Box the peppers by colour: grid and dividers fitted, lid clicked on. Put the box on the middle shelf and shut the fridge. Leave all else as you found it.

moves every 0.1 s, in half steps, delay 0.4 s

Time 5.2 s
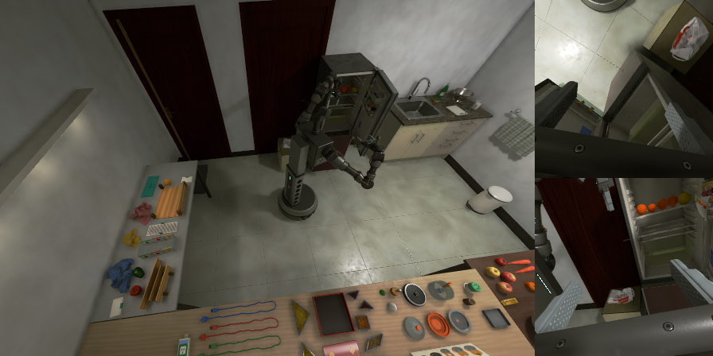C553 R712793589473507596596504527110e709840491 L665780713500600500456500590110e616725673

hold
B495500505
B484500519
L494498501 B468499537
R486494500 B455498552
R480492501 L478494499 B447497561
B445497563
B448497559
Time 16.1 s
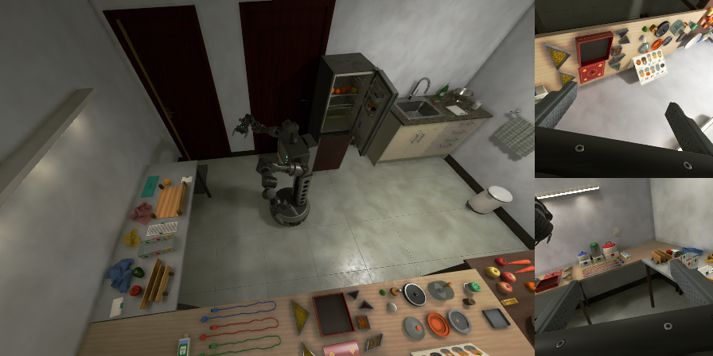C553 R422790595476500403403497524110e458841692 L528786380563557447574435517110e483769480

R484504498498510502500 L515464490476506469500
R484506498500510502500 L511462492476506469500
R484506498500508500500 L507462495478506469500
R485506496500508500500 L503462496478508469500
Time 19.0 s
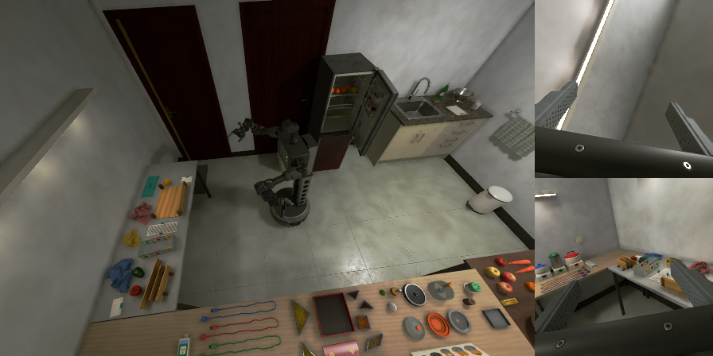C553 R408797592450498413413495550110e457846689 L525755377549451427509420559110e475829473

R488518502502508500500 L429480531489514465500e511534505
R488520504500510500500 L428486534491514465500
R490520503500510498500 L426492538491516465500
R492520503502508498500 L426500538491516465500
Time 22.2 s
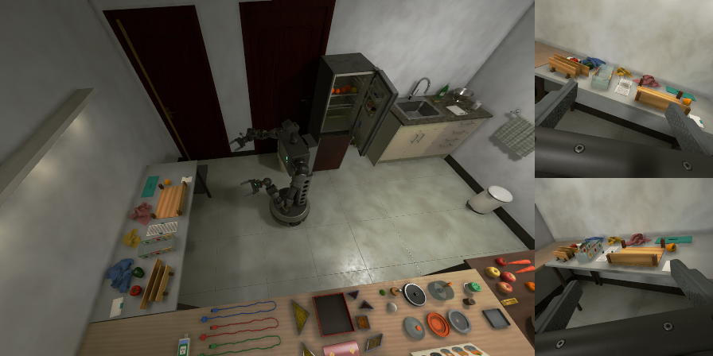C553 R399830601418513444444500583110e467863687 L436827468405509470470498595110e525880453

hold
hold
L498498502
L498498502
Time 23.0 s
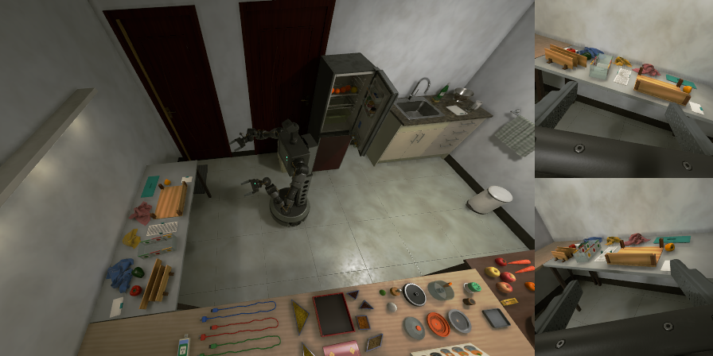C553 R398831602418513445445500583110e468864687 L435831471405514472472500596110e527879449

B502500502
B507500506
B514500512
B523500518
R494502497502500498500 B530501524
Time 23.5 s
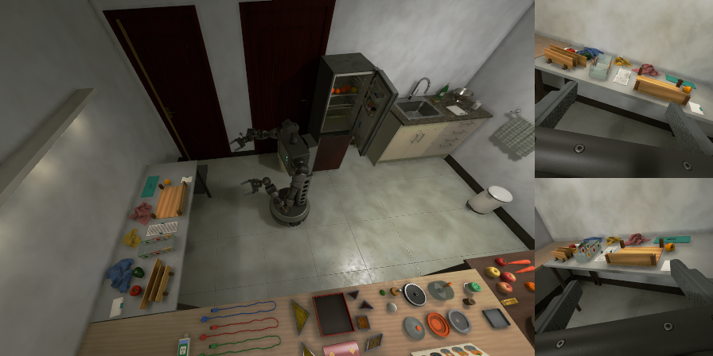C553 R398831602418513445445500583110e468864687 L435831472405514472472500596110e527879450

R493502495 L495504495 B537501529
B544501533
B550502537
B555502544
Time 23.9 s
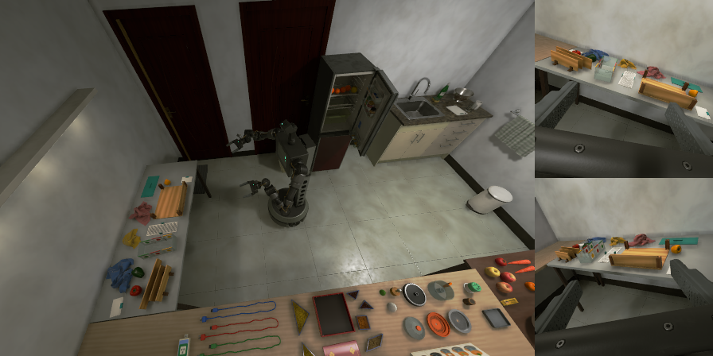C553 R391831593420513442441500581110e459864682 L433831465406514468468500595110e525879447

R497502496 B560503546
L499502496 B563503548
B567503552
B569503552
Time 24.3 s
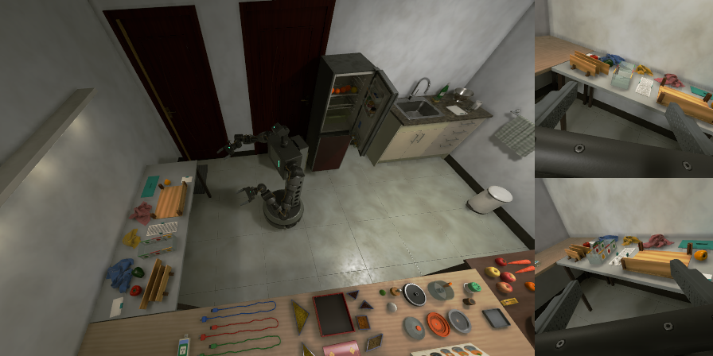C553 R374831572426514435434500575110e430863665 L428831448410514460459500591110e521879438

B571504555
B572504556
R501500496 B571504554
B570504552
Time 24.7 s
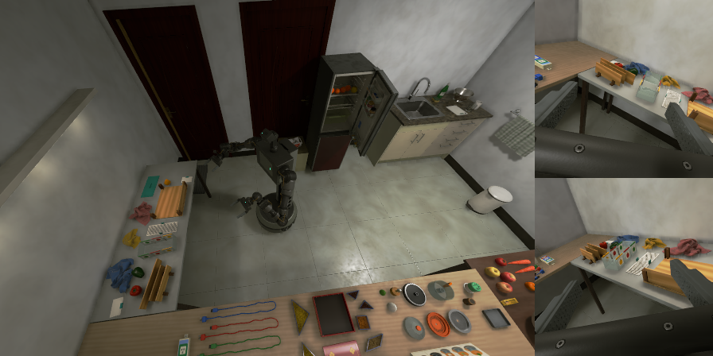C553 R348831529438514423422500563110e393863635 L422831416418514445444500583110e517878423

B567503551
B566503549
B562503548
B557503545
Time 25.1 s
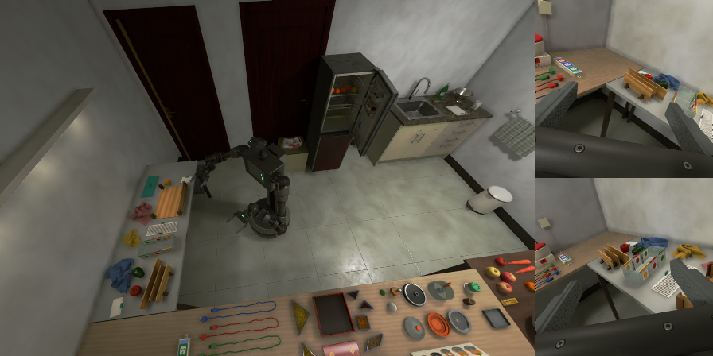C553 R329831481452514414413500549110e356863594 L421831383428514432431500572110e514878407

B552503539
B546502534
R503496506 L503496506 B540502529
R501498506 B534502525
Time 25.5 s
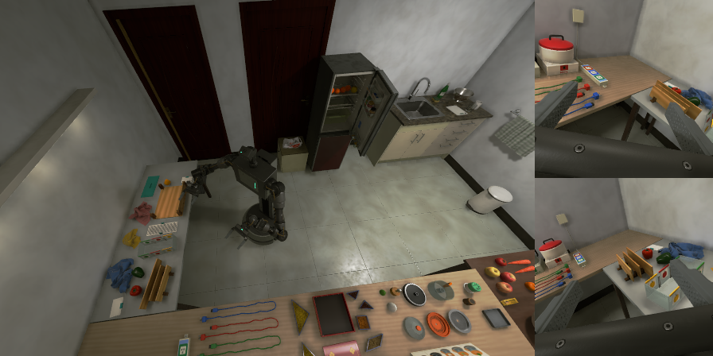C553 R320831437465514407406500535110e328863552 L426831354439514422421500561110e513878391

B526501519
B519501512
R501496508 L501496504 B511501508
B505501502
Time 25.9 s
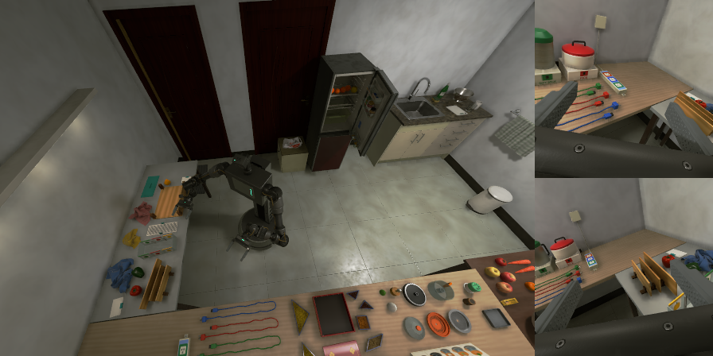C553 R317831409474514404403500526110e313863519 L431831336447514416416500553110e515878380

L501496506 B510501493
B524500481
R497504492 B539500466
R488510487 L488510485 B549499454
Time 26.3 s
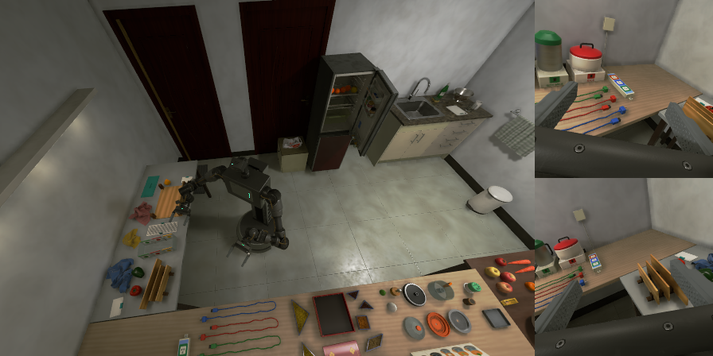C553 R316831396478514403402500522110e307863506 L433831327451514414413500550110e515878375

B555498448
B557497445
B553497449
L503496506 B545498456
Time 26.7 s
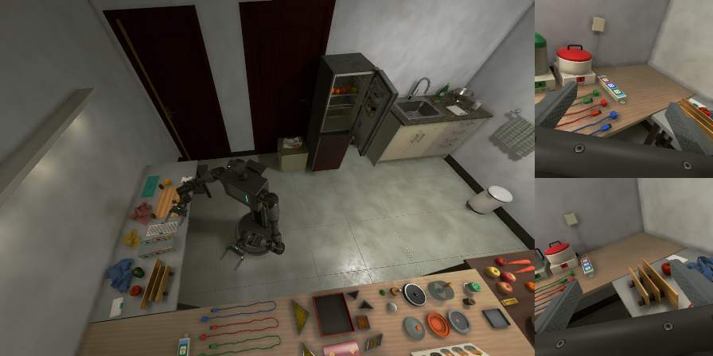C553 R306831395473514405404500528110e303862504 L418831319446514417416500555110e504879364

B532498469
L506498501 B519499481
R509494505 L509496505
R511494505 L511494507
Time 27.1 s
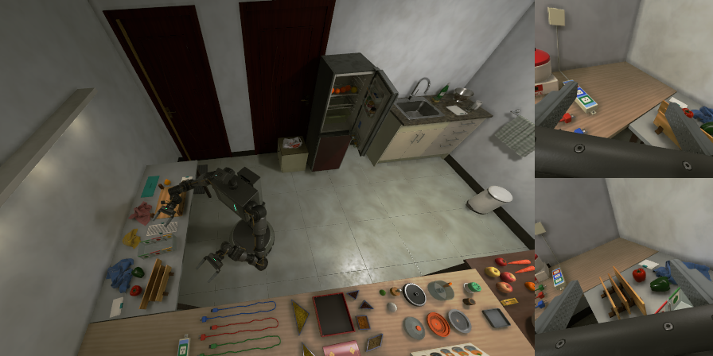C553 R279831397459514410409500541110e294862506 L379831306434514426425500566110e472879338

hold
R500500498
hold
hold
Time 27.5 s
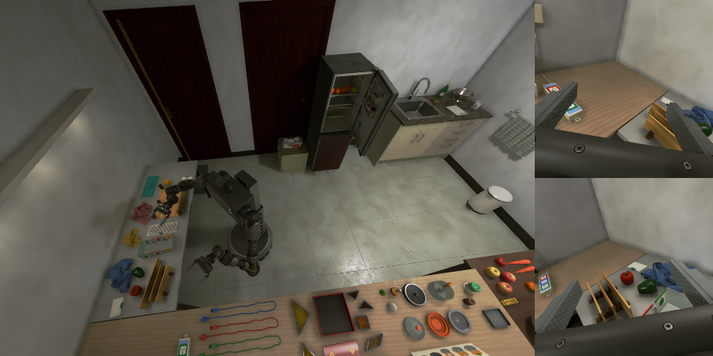C553 R271832399455514412411500546110e291862508 L367832303431514429428500570110e458879329

hold
hold
hold
hold
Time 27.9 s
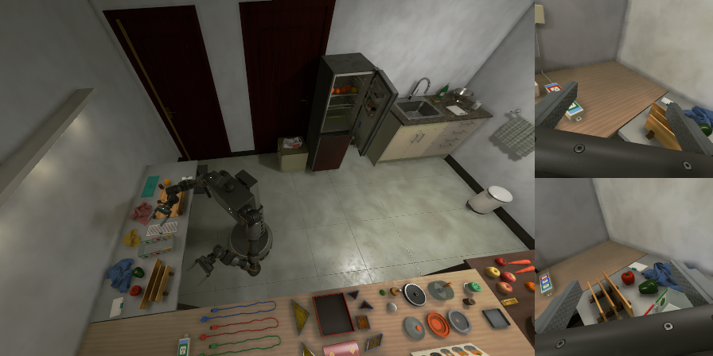C553 R272831399455514412411500545110e291863507 L368831303431514429428500570110e459879329

B501500499
B505500496
B513500488
B524500479
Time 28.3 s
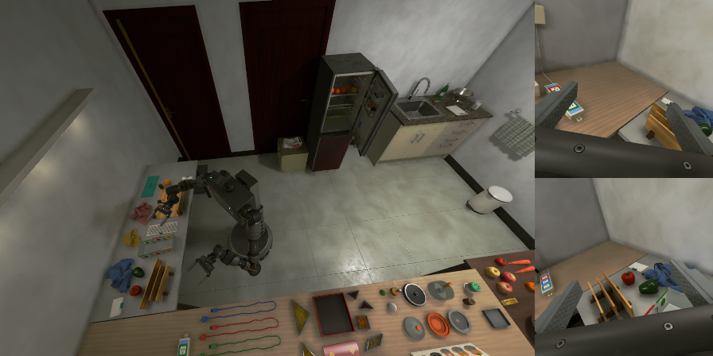C553 R273831399455514412411500545110e291863507 L369831303431514429428500570110e459878329

R494504497 B534499471
L489504495 B542499464
R494504499 B549498458
B556498452
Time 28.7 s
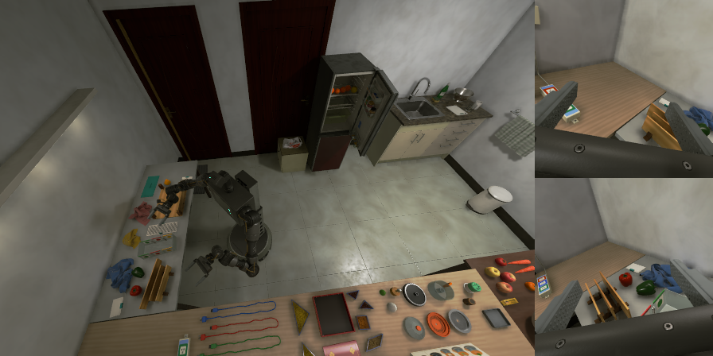C553 R271831400454514412412500547110e290863507 L366831303430514430429500571110e456878327

R498500502 B561497448
B565497446
B568496442
L496502501 B568496442
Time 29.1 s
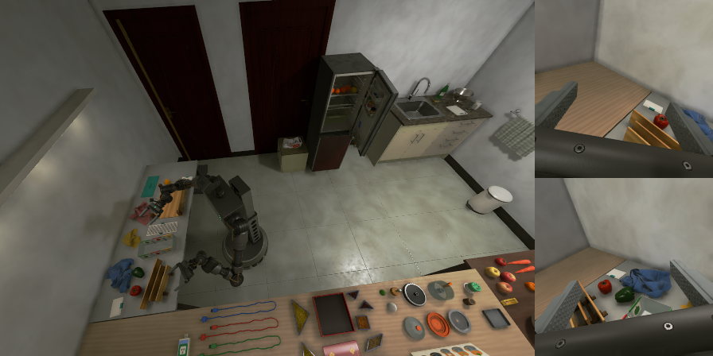C553 R249831406443514419418500557110e283863510 L331831298422514439439500579110e429878313

B567496444
B565497446
B562497448
B556497452
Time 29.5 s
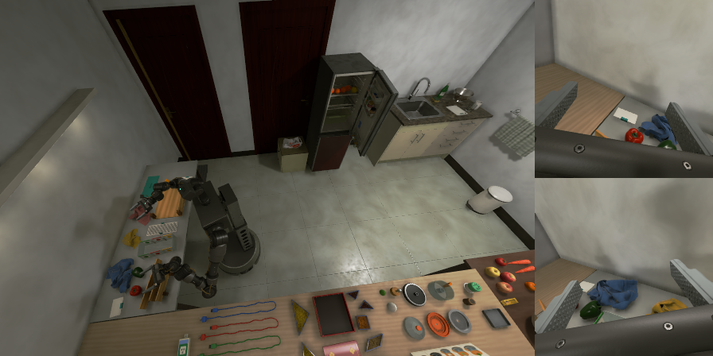C553 R222831418430514430429500571110e274862515 L283831297413514454453500588110e384878296

B550498457
B543498465
L506496501 B534499472
B525499479
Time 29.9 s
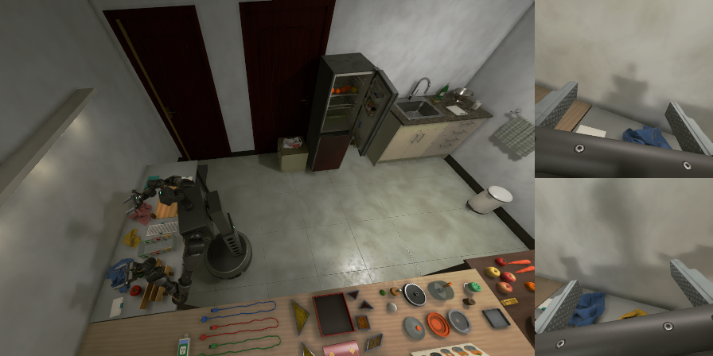C553 R200831432421514441440500580110e264862521 L244831304407514467466500594110e336879287

R506496497 B515499487
L508498499
hold
hold
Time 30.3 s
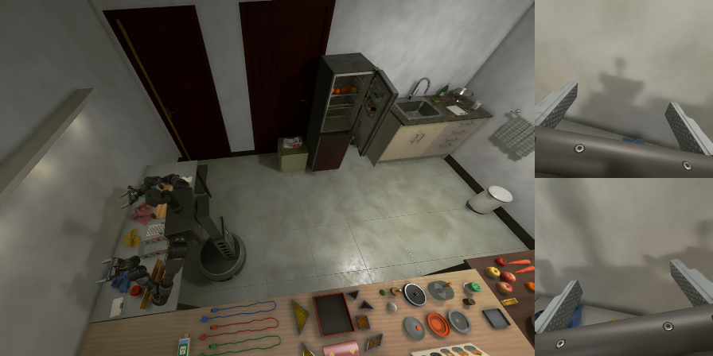C553 R183832446414514451450500587110e259862526 L211831314403514478478500598110e304879286

hold
hold
hold
R500500500
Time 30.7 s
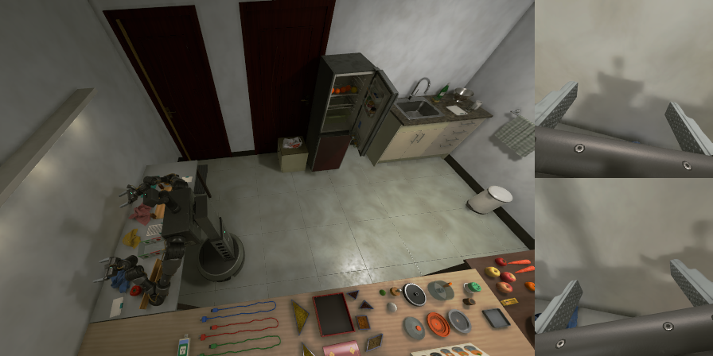C553 R182831447414514452451500587110e257862527 L209831315403514479479500598110e298879285

hold
hold
hold
R500502498500500500460 L498502498500498500490 B500500500
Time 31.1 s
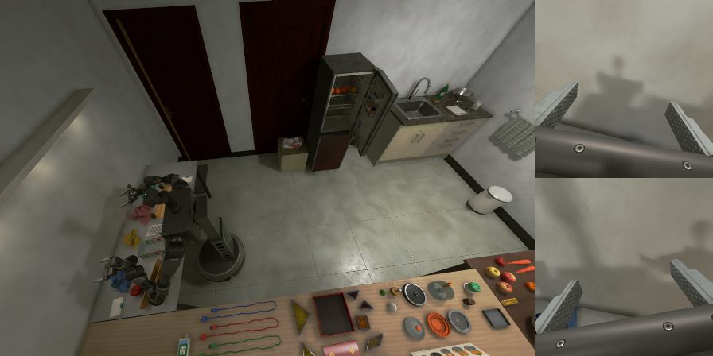C553 R182831448413514452451500587110e258862527 L208831315403514480479500598110e298879286

R502512488503496494460 L488514483505494495500
R505524477508492487460 L476526469511488491500
R506536465512490482460 L462540453517482488500
R508548457515488478465 L454548441520476485500
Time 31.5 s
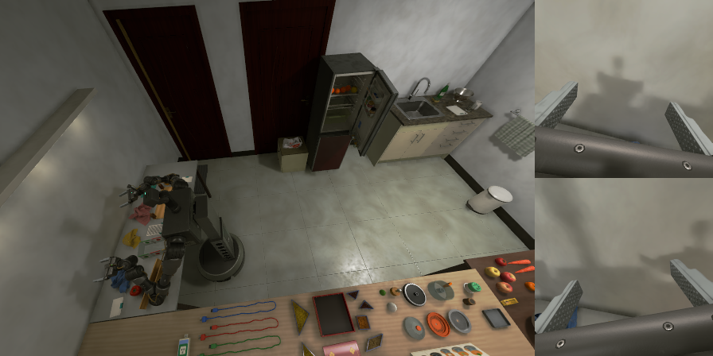C553 R182831448413514452452500587110e258863527 L208831315403514480479500598110e298879286

R512552454517486478500 L454554437522474483500
R514550454519484479500e457460483 L460556441522476483500
R518550455520482481500e460450487 L464554444522476483500
R523550457522480483500e463446493 L468554444522474485500
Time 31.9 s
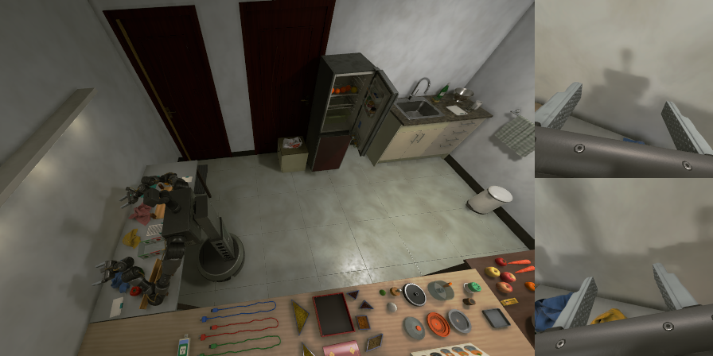C553 R183837442418526448447499585063e253858527 L202837307407523471469493595100e296878286

R527550456522480485500e466450490 L474554443522474485500
R527548458521480487500e470454486 L478552442522474485500
R531548460521478489500e473466481 L481554448523474487500
R534548463521476491500e475474479 L486552451523474487500
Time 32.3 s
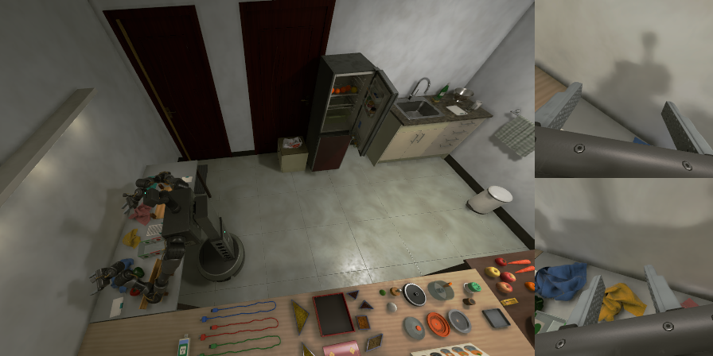C553 R187848432429544444437496577050e245849523 L194849295417539460451482585100e292878289

R534548465521476491500e475476477 L490550453521474487500
R534548467521476493500e476486473 L492550455520474485500
R536548469520474495500e481484474 L496550456523474487500
R539550471520474495500e481488474 L499550460523474487500
